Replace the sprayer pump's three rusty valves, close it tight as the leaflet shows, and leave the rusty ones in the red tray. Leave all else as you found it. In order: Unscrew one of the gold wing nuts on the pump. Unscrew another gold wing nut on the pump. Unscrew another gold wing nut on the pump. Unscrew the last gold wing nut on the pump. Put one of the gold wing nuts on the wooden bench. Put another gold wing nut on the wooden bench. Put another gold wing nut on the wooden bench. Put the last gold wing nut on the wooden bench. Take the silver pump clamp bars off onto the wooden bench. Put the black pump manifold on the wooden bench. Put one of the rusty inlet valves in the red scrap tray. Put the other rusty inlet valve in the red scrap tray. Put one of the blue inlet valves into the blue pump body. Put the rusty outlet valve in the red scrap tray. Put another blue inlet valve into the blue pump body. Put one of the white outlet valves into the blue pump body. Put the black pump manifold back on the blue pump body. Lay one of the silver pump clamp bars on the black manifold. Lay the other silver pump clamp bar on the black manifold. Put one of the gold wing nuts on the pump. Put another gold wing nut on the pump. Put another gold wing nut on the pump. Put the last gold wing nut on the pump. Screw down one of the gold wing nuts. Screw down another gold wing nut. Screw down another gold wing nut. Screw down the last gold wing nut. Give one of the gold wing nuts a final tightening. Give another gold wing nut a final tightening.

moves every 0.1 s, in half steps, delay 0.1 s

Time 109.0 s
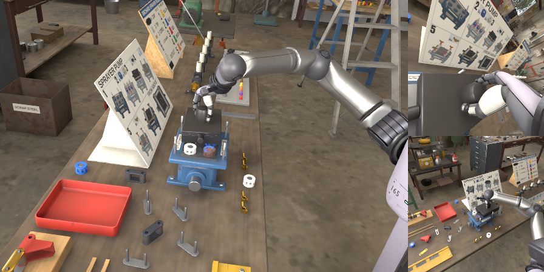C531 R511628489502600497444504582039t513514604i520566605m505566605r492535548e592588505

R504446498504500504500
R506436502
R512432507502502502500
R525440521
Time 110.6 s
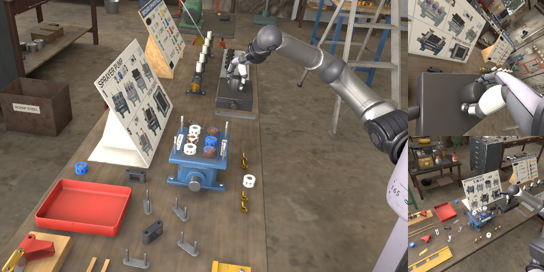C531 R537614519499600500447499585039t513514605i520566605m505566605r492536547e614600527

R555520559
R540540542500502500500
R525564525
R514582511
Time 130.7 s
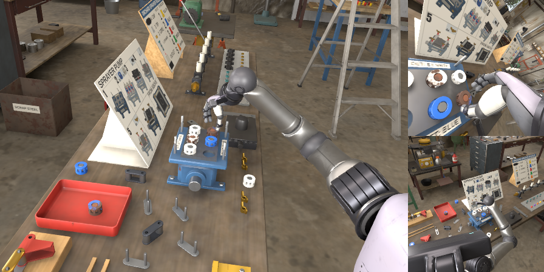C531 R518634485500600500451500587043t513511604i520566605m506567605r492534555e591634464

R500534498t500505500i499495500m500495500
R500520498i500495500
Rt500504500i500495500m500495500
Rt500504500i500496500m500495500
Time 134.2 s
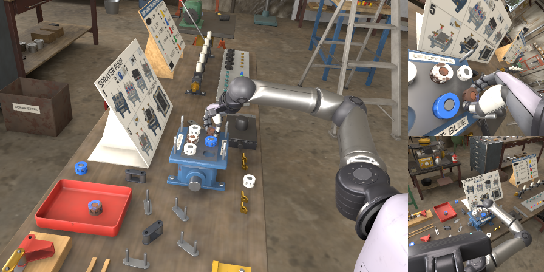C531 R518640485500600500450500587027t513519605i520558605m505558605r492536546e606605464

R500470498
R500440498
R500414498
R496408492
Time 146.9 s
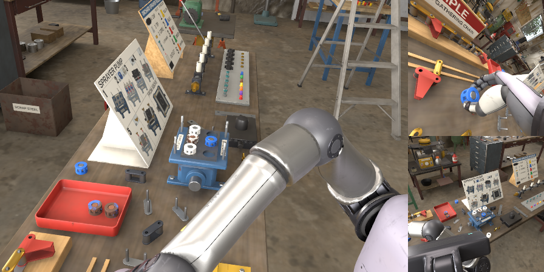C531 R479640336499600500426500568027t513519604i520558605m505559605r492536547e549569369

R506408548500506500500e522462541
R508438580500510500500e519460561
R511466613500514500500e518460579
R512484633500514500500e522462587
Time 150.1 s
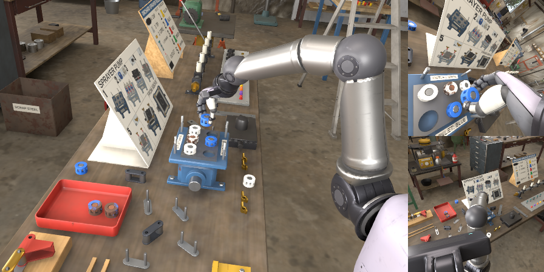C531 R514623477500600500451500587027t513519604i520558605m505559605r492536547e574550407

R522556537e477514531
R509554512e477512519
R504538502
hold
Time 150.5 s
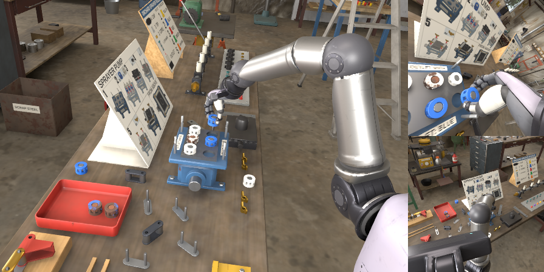C531 R519630486500600500451500587027t513519604i520558605m505559605r492536547e572552412

hold
R500502498
hold
hold
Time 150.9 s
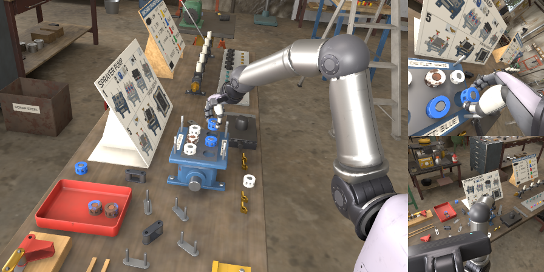C531 R519632486500600500451500587027t513519604i520558605m505559605r492536547e571553413

hold
hold
hold
hold
R498498496
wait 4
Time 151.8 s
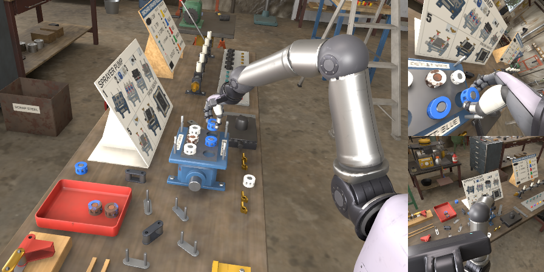C531 R518632486500600500451500587027t513519604i520558605m505559605r492536547e570553413

R500512498
R502524498500500502500
R502532498
R502530498
R500526498
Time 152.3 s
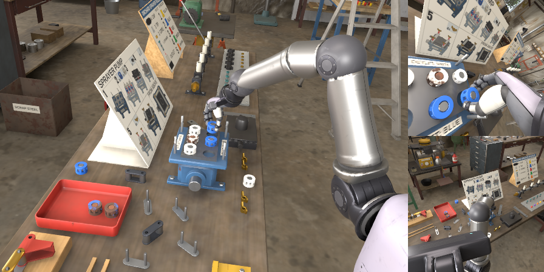C531 R518635486500600500451500587027t513519604i520558605m505559605r492536547e570553414

R500522498t501513497i499494499m500494499
R500516498t500504500i500498500m500498500
Rt500499500i500501500m500501500
Rt500498500i500502500m500502500
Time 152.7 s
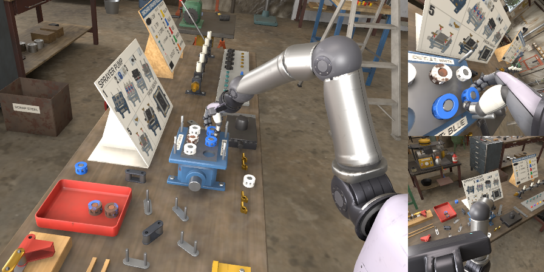C531 R518639486499600500451500587028t513519604i520559605m505559605r492536547e568554415

Rt500497500i500503500m500503500
R500500498t500496500i500504500m500504500
Rt500495500i500505500m500505500r500499503
Rr500498505
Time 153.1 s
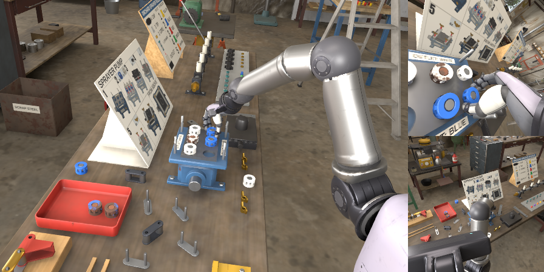C531 R518640486499600500451500587035t512515605i520563605m505563605r492535547e568555416

Rt500496500i500503500r500498505
R500492498r500499505
R500462498
R500426498m500501500
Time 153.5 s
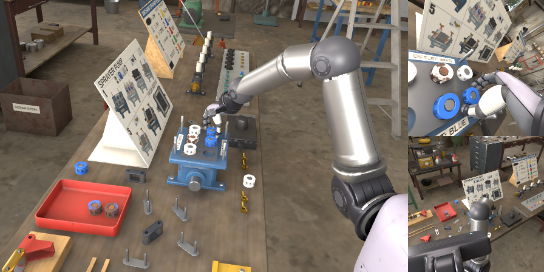C531 R518640486500600500451500587043t512511605i520566605m505566605r492533554e568555416

R496402494
R487400483t500501500r500500501e510486456
R460426464e477496443
R433458443e451508436
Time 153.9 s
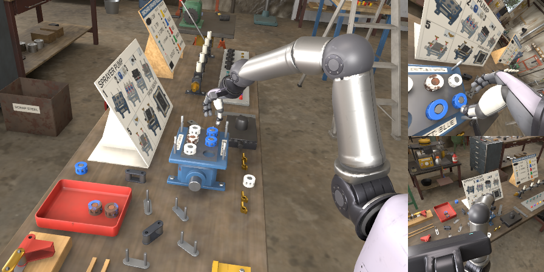C531 R517626485499600500451499587043t512511605i520566605m505567605r492533555e572552411

R419490434
R425514438
R450540456
R473558475
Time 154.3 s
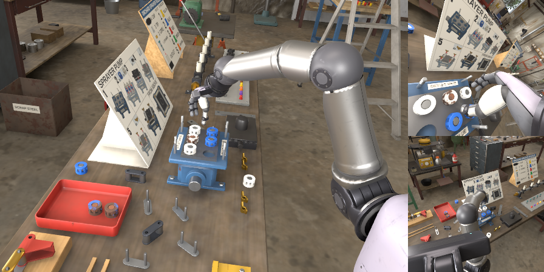C531 R506624476500600500451500587043t512511605i520566605m505567605r492533556e564554402

R491570488
R498572496
R500560498
R502546498t500504500i500496500m500496500
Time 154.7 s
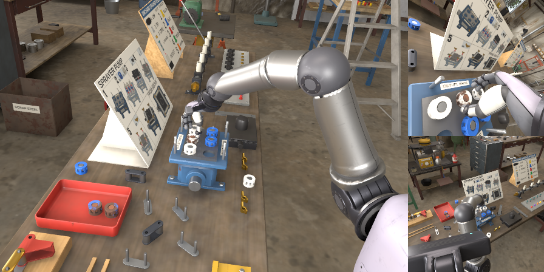C531 R504635474500600500451500587043t512511605i520566605m505567605r492533556e559556402

R502528498t500505500i500495500m500495500
Rt500505500i500495500m500495500
R502506498t500505500i500495500m500495500
Rt500504500i500495500m500495500
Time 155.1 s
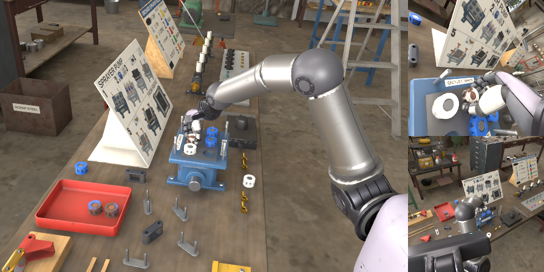C531 R504639474500600500451500587033t513516605i520562605m505562605r492533556e557558403

Rt500504500i500495500m500495500
Rt500501500i499499500m500499500
Rt501508498i499497499m500497498r500501499
Rt501515496i499494498m500495497r500500498
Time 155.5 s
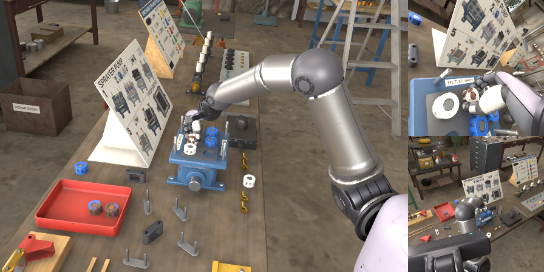C531 R504640474499600500451499587030t512517605i520559606m505560606r492533556e557558404

Rt502519495i499492498m500492497r500500497
R500498498t501517496
Ri499491498r500500498
Rr500500498
Rr500500498
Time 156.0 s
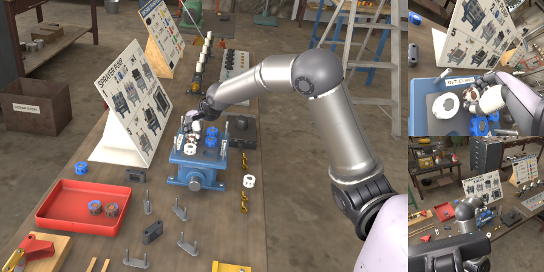C531 R504640474500600500451500587027t513519604i520559605m505559605r492534552e557558404

hold
R502492498m500492498r500500498
R502466498
R502436498
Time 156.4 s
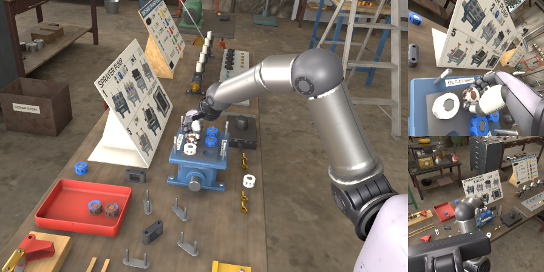C531 R504639474500600500451500587027t512519604i520558605m505559605r492534550e557558404

R500412498r500501498
R494406494500498500500
R471422477500488500500
R444446455500474500500
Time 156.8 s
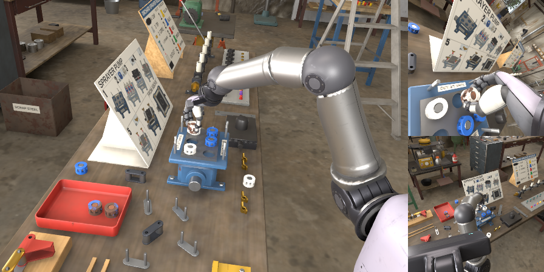C531 R503627473499600500450499587027t512519604i521558605m505559605r492534548e560555401

R417472434500462500500t502517496r500501499
R400486421500454500500
R390494413500450500500
R386496411500448500500
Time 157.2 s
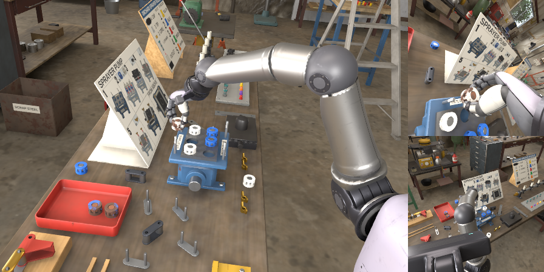C531 R491622464500600500435500576027t512519604i521558605m505559605r492535547e561555400

R386498411498446500500
R388498411498446502500
R388498411498446502500
R388498411500448502500
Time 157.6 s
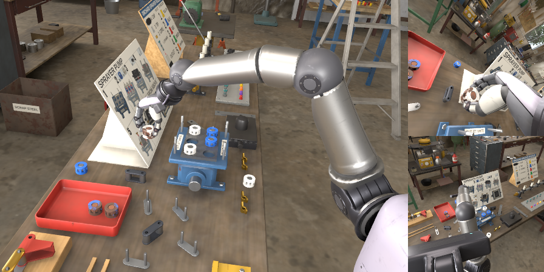C531 R473622450500600500416500554027t513519604i521558605m505559605r492536547e557558404

R390504413500448502500
R398512419500450502500
R415534434500458502500
R436558449500470502500
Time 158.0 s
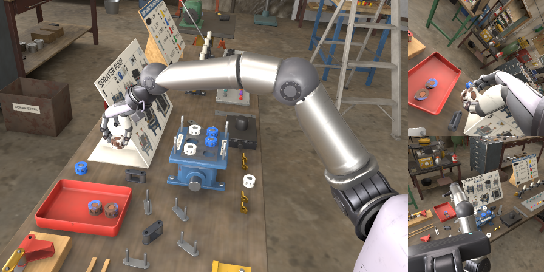C531 R456623437500600500404500529027t513519604i521558605m505559605r492536547e549564408

R461588468
R481612481
R494628492
R500630496
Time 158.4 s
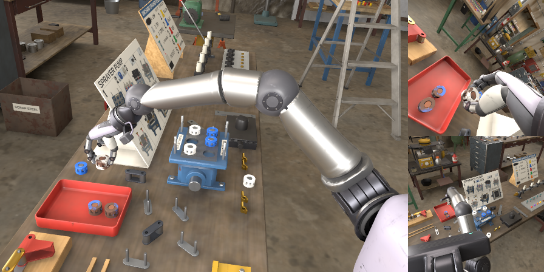C531 R449637432500600500402500519027t513519604i521558605m505559605r492536547e542572411

R502600498
R502562498
hold
hold
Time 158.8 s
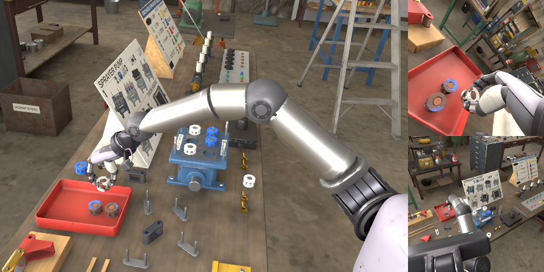C531 R449652432500600500402500519027t512519604i521558605m505559605r492536547e538577412

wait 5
R504496500
hold
hold
hold
hold
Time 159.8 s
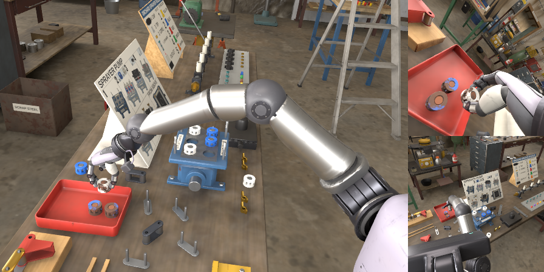C531 R449653432500600500402500519027t513519604i521558605m505559605r492536547e538578413

R502516498500498500500
R504534500
R504548500
R504548500
R502540498
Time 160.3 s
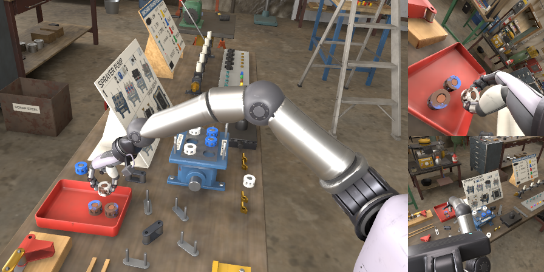C531 R449657432500600500402500518027t512519604i521558605m505559605r492536547e537579414

R502530498t502513497i499494498m500494498r500501500
R502520498t501504499i500498499m500498499r500501500
Rt500499500i500501500m500501500r500499500
Rt500498500i500502500m500502500r500499500
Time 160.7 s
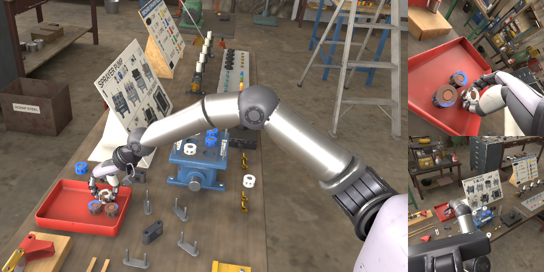C531 R449663432500600500402500518028t513519604i521559605m505560605r492536547e535582414

R502500498t500497500i500503500m500503500
Rt500496500i500504500m500504500
Rt500495500i500506500m500505500r500499504
Ri499505500r500499506
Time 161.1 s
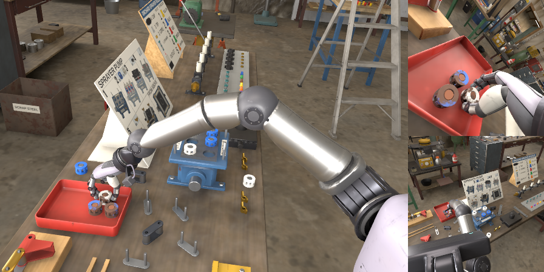C531 R449664432500600500402500518034t513516604i521562605m505563605r492535547e535582414

Rt500498500r500499506
R502494498r500500505
R502474500
R502454498500502500500t500499500i500501500m500501500
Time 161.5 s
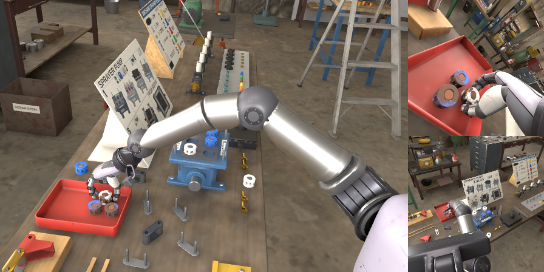C531 R449664432500600500402500518042t513512604i520567605m505566605r492534553e535582414

R502446498500512500500
R502450498500526500500
R502458498500538500500
R502464498500546500500
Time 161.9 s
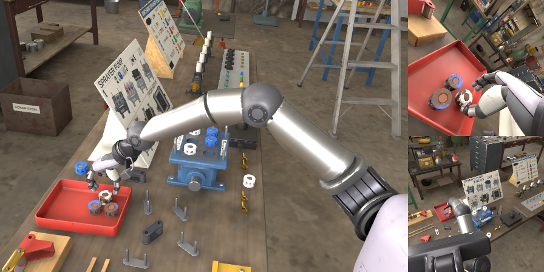C531 R449657432500600500403500523043t513511604i520567605m505567605r492534555e536579411

R502468498500550500500
R502472498500550500500
R500478498502536500500
R500486498502522500500
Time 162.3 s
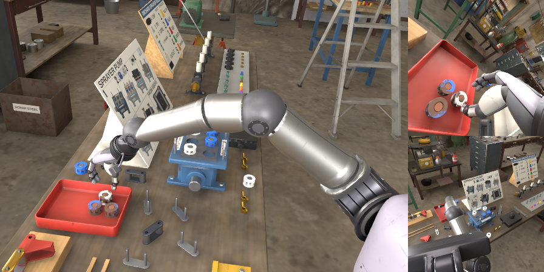C531 R449652432500600499412501547043t513511604i520567605m505567605r492534555e535578399

hold
hold
hold
hold
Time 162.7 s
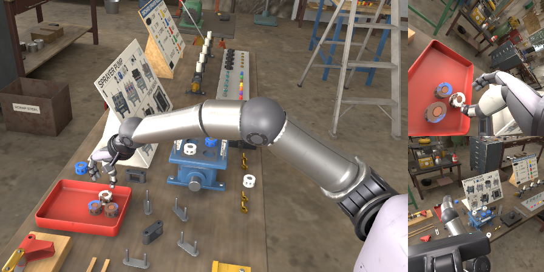C531 R449651432500600500417500555043t513511604i520567605m505567605r492534555e534579395

B500499500
B503491500
B507477500
B512462500
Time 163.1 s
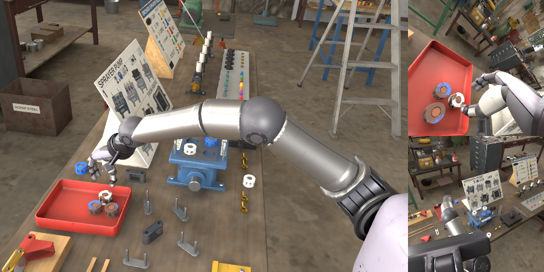C531 R448650434500600500417500555044t513511604i520567605m505567605r492534555e533579396

B516452500
R498502506 B517449500
B515454500
B511466500
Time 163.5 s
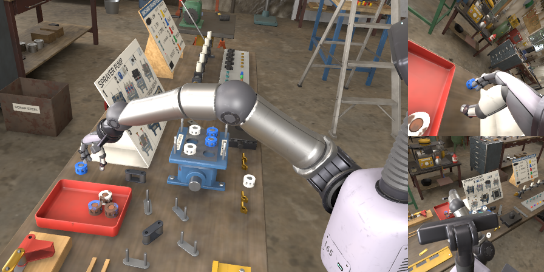C531 R437651453500600500417500555044t513511604i520567605m505567605r492534555e523579412

B506482500
hold
hold
hold
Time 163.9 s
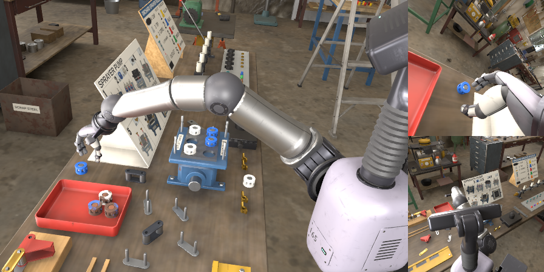C531 R433651458500600500416500555044t513511604i520567605m505567605r492534555e518579420

hold
hold
hold
hold
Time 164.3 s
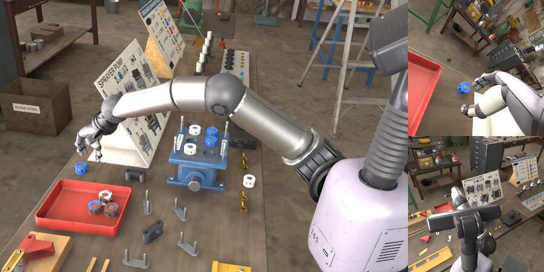C531 R433651458500600500417500555044t513511604i520567605m505567605r492534555e518579421

R486506507
R467516519
R453526528
R451530528
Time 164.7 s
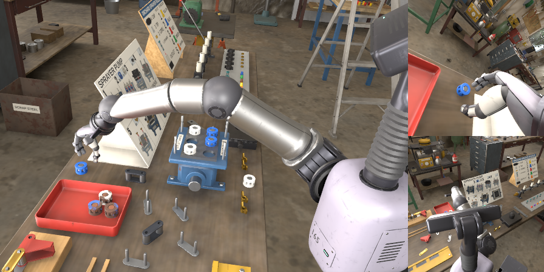C531 R431652460500600500417500555044t513511604i520567605m505567605r492534555e517582422

R461536520
R477542513
R490548506
R496548502t500505500i500496500m500496500
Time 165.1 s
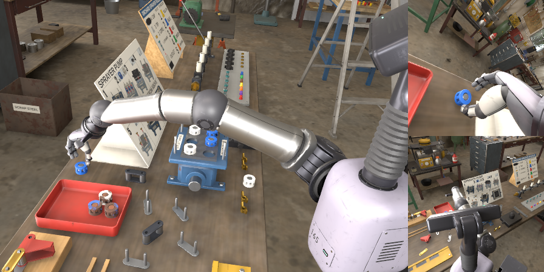C531 R424658463501600500416501555044t513511604i520567605m505567605r492534555e512592426

R500538500i500495500m500495500
Rt500505500m500495500
R502508498t500504500i500496500m500495500
Rt500504500i500496500m500495500
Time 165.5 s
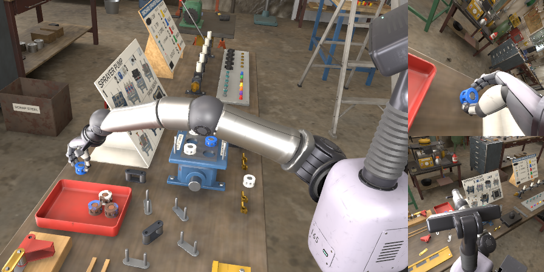C531 R424664463500600500417500555034t513516604i520563605m505562605r492534555e511596427

Rt500504500i500496500m500495500
Rt500499500i500496500m499500500
Rt500501500i500501500m500499500
Rt500508499i500498500m500496499
Rt501515497i499496499m500493498r500500498
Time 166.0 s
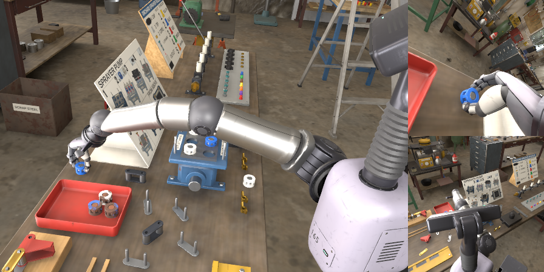C531 R424664463500600500417500555031t513516605i520560605m505560606r492534555e511596427

Rt501513497i499495499
Rt501513497i499494499m500492498r500500498
Ri499493499r500500498
Rr500500498
Rt500513497r500500498
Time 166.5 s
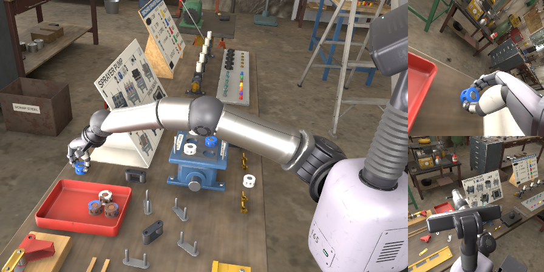C531 R424665463500600500416500555028t513519604i520559605m505559606r492534552e511596427

hold
Rr500500498e504496510
Re505492520
R502498500e509490530
Rr500501498e510490535
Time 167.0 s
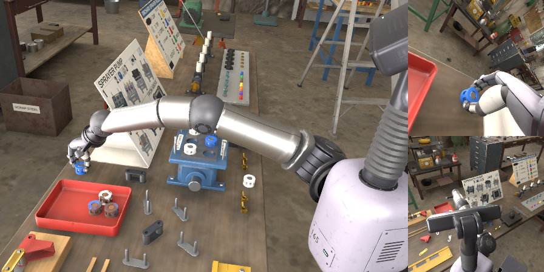C531 R424665463500600500417500555028t513519604i520559605m505559606r492534550e511595428

Re508494538
Re508496538
Re508498540
Rr499501499e510498541
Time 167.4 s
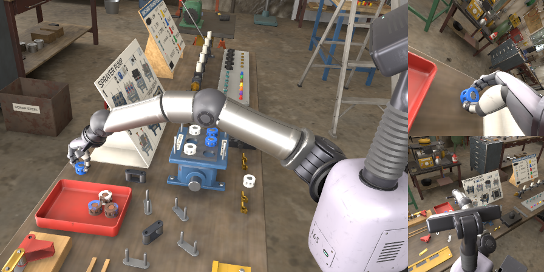C531 R424665463500600500416500555028t513519604i520559605m505559606r492535548e512594433

R502480496
R502452494e515478521
R505426484500504502500e518460505
R513414473500508500500
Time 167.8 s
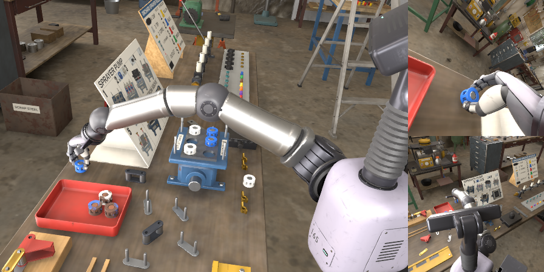C531 R424661463500600500417500555028t513519604i520559605m505559606r491536547e514593438

R524414455500512500500
R535418440500518500500
R545424426500524500500
R552426418502528500500
